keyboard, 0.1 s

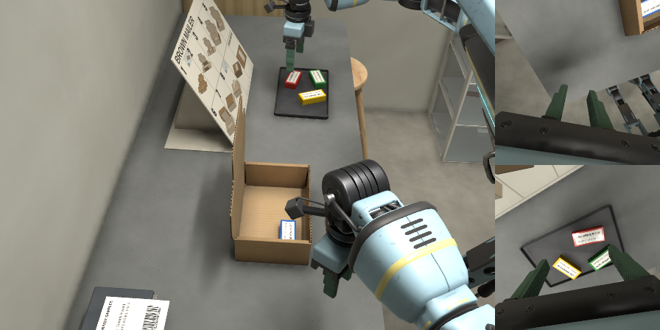R 138 796 1340, 1 100 0, 31 0 95, 98. L 150 727 532, 0 100 1, 64 -1 77, 34. Base. Camera 901, 0 67 74, 100 -1 0

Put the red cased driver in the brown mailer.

R> f12 w3
